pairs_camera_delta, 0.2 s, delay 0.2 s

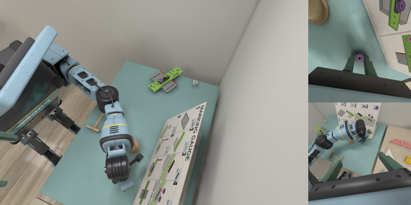R -385 148 478, 63 32 71, 19 82 -54, 110. L -121 332 792, 0 55 83, 46 74 -49, 26. Base. Camera 862, 0 -55 -84

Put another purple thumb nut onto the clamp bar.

R: position x=+0 y=+0 z=+0 | L: position x=+0 y=-33 z=-49 rotation rx=+0.0 ry=+3.4 rz=+2.5 grip=-26 | base forward=+0 left=+0 turn_left=+0.0
